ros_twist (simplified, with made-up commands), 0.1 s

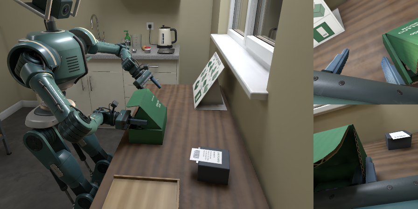R 445 -105 113, 100 0 -8, 1 -100 1, 3. L 456 198 143, 69 -4 -72, -48 -77 -42, 74. Base. Camera 619 -1022 618, -12 90 -41, 99 12 -2

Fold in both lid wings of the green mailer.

right_twist: {linear: {x: 0.000, y: 0.000, z: 0.000}, angular: {x: 0.00, y: 0.00, z: 0.00}}
right_gripper: {position: 0.006}
left_twist: {linear: {x: -0.014, y: -0.018, z: 0.058}, angular: {x: 0.38, y: 0.44, z: -0.42}}
left_gripper: {position: 0.076}
cmd_vel: {linear: {x: 0.000, y: 0.000}, angular: {z: 0.00}}
